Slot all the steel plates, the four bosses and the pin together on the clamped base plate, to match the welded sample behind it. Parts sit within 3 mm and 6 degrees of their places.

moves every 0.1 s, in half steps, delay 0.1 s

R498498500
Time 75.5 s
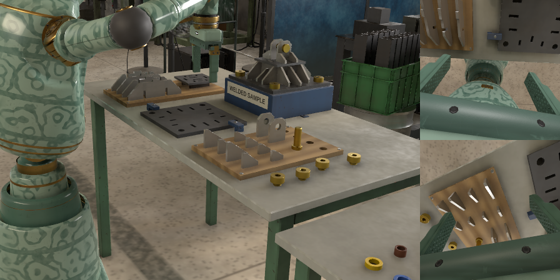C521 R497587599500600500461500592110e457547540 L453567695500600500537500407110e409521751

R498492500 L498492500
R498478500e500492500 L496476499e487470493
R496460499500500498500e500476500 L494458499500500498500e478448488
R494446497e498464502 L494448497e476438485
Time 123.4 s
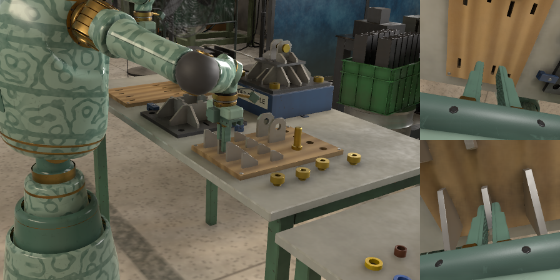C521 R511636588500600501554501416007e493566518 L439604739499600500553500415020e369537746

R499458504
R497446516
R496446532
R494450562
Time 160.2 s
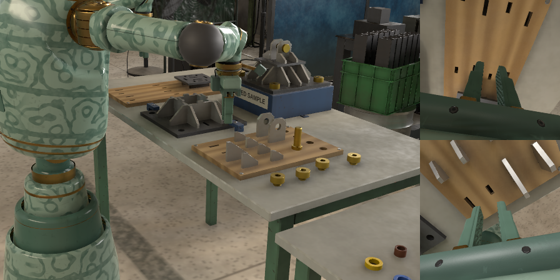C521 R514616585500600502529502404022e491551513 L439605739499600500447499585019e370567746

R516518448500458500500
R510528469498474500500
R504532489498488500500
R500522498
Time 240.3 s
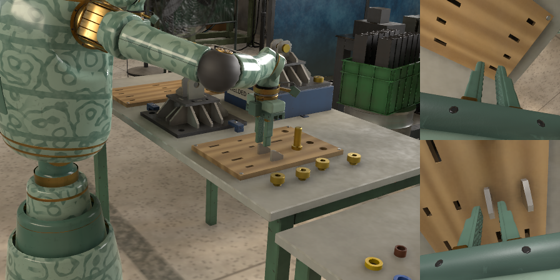C521 R538633589500600502553502415023e504567524 L432604738498600501433499426017e362563740

R500520500
hold
hold
R500500498500500500477
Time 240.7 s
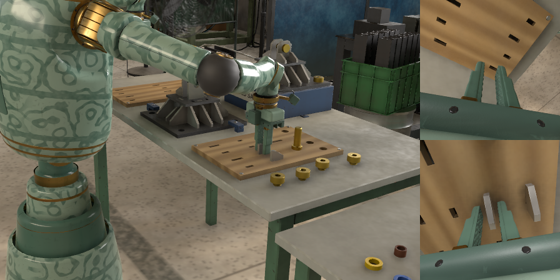C521 R538637589500600502554501416023e504568525 L432604738498600501433499426017e362563740

hold
hold
hold
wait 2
R498482502500502500500
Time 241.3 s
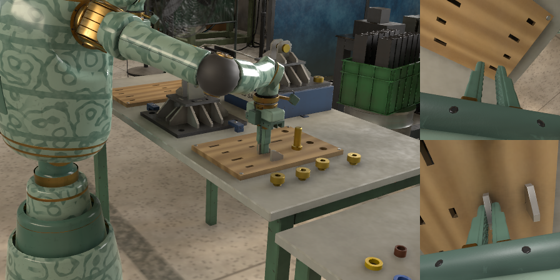C521 R538637589500600502554501416007e504568525 L431604738498600501433499426017e362563740

R497466506500504500500
R488460522500510500500
R475466544500520500500
R462470572500534500500
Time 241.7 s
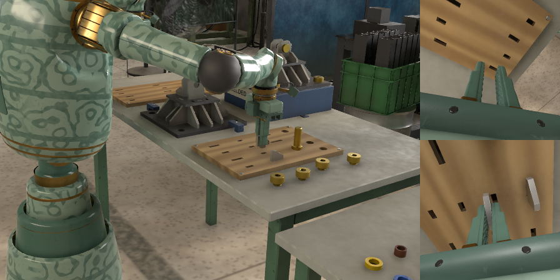C521 R535630593501600502547501412007e506566526 L431604738498600501433499426017e362563740

R451474592500548500500
R446474601498560500500
R446474601498566500500
R448474598500568500500
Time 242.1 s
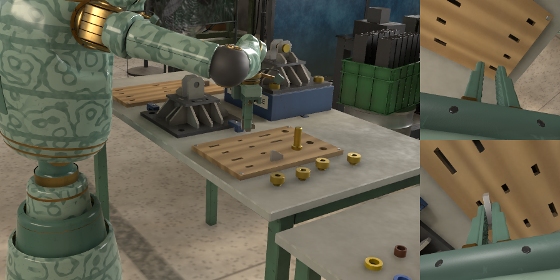C521 R524624613501600500508500400007e512566542 L432604738498600501433499426017e362563740

R449474594500570500500
R449474594500570500500e517472589
R449474594502570500500e512466594
R446474598502570500500e504468596
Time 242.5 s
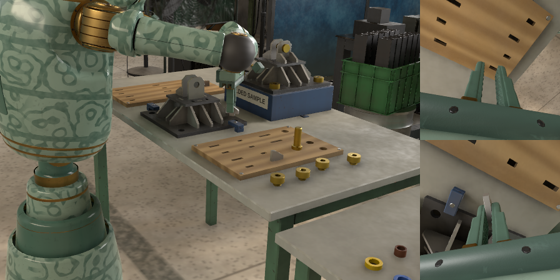C521 R514619633500600500459500409007e516560561 L432604738498600501433499426017e362564740

R446474600502568500500
R446474600502562500500
R449476594502554500500
R456484577500540500500
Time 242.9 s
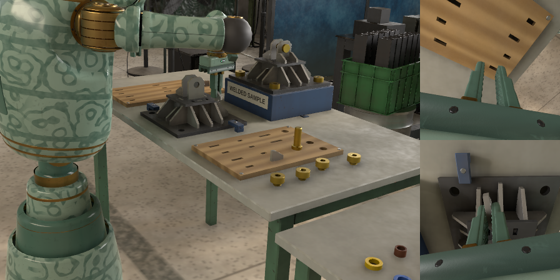C521 R503614654499600500423499436007e513554582 L431604738498600501433499426017e362564740

R467492557500526500500
R484508531502514498500
R493520513502506498500
R498518502
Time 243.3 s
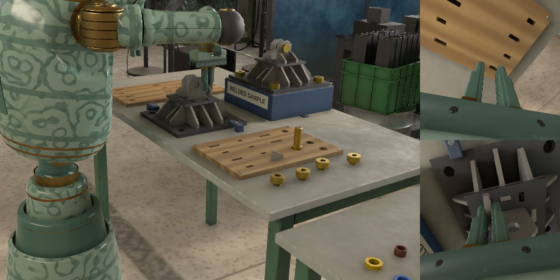C521 R498616662499600500416500446007e511554591 L431604738498600501433499426017e362564740

R498506500
hold
hold
R497502504
R497506507
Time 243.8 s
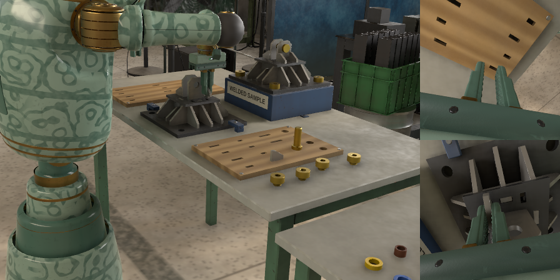C521 R498617662499600501416500446007e510555591 L431604738498600501433499426017e362564740

R497508507
R498506502
R496504497
R497502495
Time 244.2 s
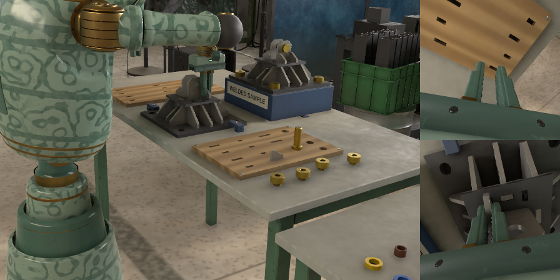C521 R497618664499600501416500446007e510556592 L431604738498600501433499426017e362564740

R500502498
R502502500
R500502500
R500502500
